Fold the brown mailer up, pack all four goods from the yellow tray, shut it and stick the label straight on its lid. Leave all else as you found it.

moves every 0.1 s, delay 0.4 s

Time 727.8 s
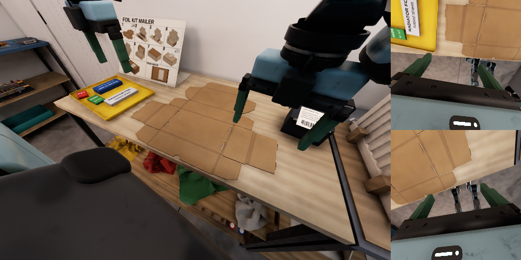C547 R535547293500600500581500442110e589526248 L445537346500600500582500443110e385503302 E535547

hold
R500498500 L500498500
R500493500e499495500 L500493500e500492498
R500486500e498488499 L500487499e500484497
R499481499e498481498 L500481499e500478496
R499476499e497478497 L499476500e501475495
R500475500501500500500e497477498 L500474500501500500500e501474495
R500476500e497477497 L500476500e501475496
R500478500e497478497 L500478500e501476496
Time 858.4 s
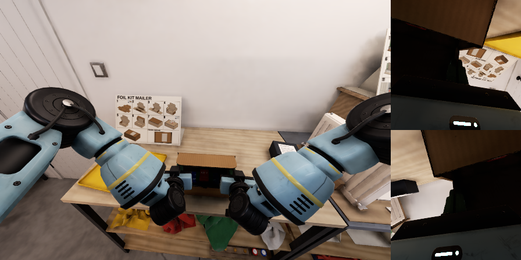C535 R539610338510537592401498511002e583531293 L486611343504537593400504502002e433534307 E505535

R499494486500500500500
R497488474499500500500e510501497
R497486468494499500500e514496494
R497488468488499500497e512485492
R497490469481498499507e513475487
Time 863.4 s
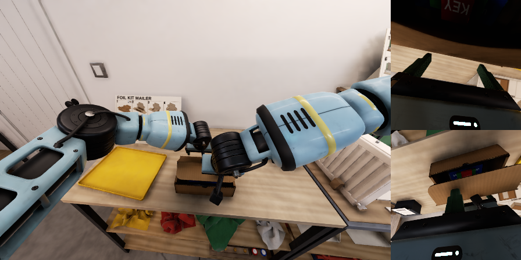C535 R521597323504589546400500510000e586512285 L509622367504590543400500509110e443543308 E505535

hold
hold
hold
R501511505500499500500e498504503 L500503500501499500500
R503522509e497510507 L499504499
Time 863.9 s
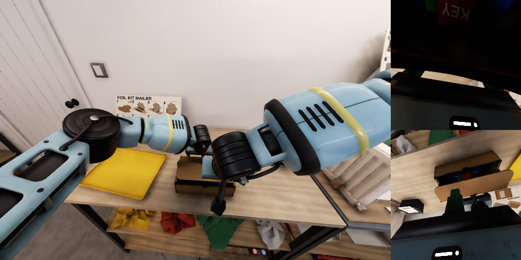C535 R521592317504589546400500510000e587508282 L509625367504591542400500509110e444546308 E505535

R503526509500499500500 L499504499500499500500
R501523507
R501520506
R501516508
R501514511
R501513513
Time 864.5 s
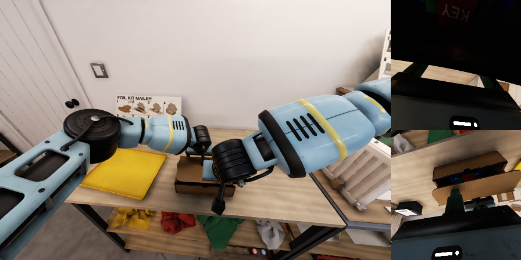C535 R521600320504588546400500508000e586512285 L508626367504591542400500507110e444546308 E505535

R501510513
R501508513
R501507511e498503502 L500502500
R501506509 L500504501
R500506504 L500509503
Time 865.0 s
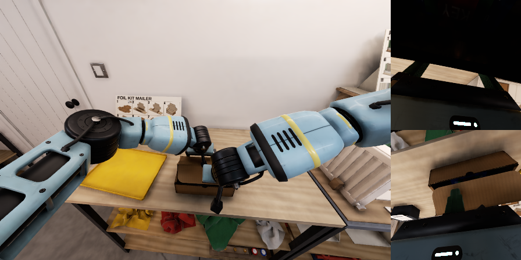C535 R522609325504588546400500508000e585519289 L508626368503590543400500507110e444546309 E505535

R500508499 L501514505
R500509496 L501519506
R500508497 L500521505
R500505496 L500516504
R500502495 L500514503
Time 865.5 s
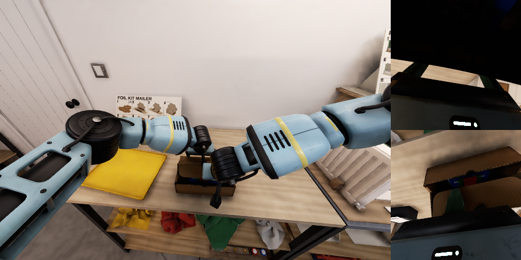C535 R522612329504589546400500508000e584521290 L508626368503591542400500507110e445547309 E505535

R500502496 L500514503
R500502498 L500514503
hold
R500500500
hold
